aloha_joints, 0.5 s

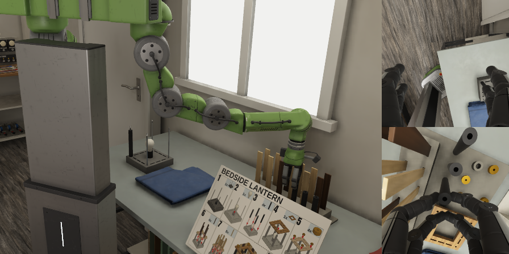R joints 65 17 45 30 144 112 -94, 305 -671 158, 0 0 -100, -99 14 0, 12, tips 19 -14 145, 18 14 145, -18 4 146, -18 -6 146. L joints 30 -4 84 37 108 162 -143, 470 420 340, 0 0 -100, 75 -66 0, 126, tips 18 74 147, 18 -74 147, -18 -74 147, -18 74 147. Torso joints 837. Base. Camera -1012 -714 826, 89 30 -34, 34 -94 4
[0.527, -0.064, 1.473, 0.638, 1.888, 2.822, -2.503, 1.00, 0.018, 0.074, 0.147, 0.018, -0.074, 0.147, -0.018, -0.074, 0.147, -0.018, 0.074, 0.147, 1.133, 0.304, 0.781, 0.521, 2.507, 1.957, -1.635, 0.10, 0.019, -0.014, 0.145, 0.018, 0.014, 0.145, -0.018, 0.004, 0.146, -0.018, -0.006, 0.146, 0.837, 0.000, 0.000, 0.000]

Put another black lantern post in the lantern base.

[0.526, -0.063, 1.473, 0.638, 1.888, 2.822, -2.502, 1.00, 0.018, 0.074, 0.147, 0.018, -0.074, 0.147, -0.018, -0.074, 0.147, -0.018, 0.074, 0.147, 1.130, 0.283, 1.134, 0.439, 2.265, 2.361, -1.878, 0.00, 0.019, 0.008, 0.134, 0.018, -0.018, 0.127, -0.018, -0.031, 0.122, -0.018, 0.029, 0.122, 0.837, 0.000, 0.000, 0.000]
